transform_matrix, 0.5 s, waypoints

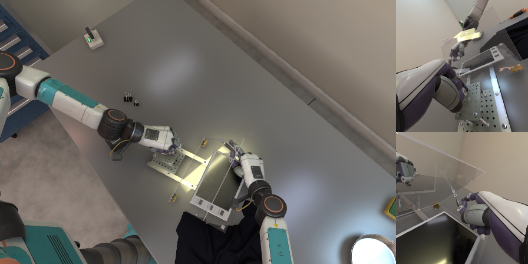R 541 -49 52, -10 57 -82, 70 62 35, 0, tips 33 78 94, 30 110 116, 5 29 74, -8 26 69, -19 29 65. L 409 100 71, 17 -30 -94, -66 67 -33, 0, tips 21 -44 80, 20 -40 115, 6 -36 87, -9 -31 78, -20 -32 71. Camera 362 -181 886, 18 32 -93, 76 -64 -8
right matrix: -0.706 0.702 -0.099 0.541 0.539 0.622 0.568 -0.049 0.460 0.348 -0.817 0.052; gripper: 0.000; thumb: 0.033 0.078 0.094; index: 0.030 0.110 0.116; middle: 0.005 0.029 0.074; ring: -0.008 0.026 0.069; little: -0.019 0.029 0.065
left matrix: -0.733 -0.660 0.165 0.409 -0.675 0.674 -0.301 0.100 0.087 -0.332 -0.939 0.071; gripper: 0.000; thumb: 0.021 -0.044 0.080; index: 0.020 -0.040 0.115; middle: 0.006 -0.036 0.087; ring: -0.009 -0.031 0.078; little: -0.020 -0.032 0.071

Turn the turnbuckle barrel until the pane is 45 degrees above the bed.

right matrix: -0.706 0.701 -0.099 0.527 0.539 0.623 0.567 -0.043 0.459 0.347 -0.818 0.041; index: 0.029 0.109 0.116; ring: -0.009 0.026 0.069; little: -0.019 0.029 0.064
left matrix: -0.729 -0.664 0.163 0.410 -0.679 0.674 -0.292 0.102 0.084 -0.323 -0.942 0.061; thumb: 0.021 -0.045 0.080; index: 0.019 -0.044 0.117; middle: 0.007 -0.037 0.087; little: -0.019 -0.032 0.072
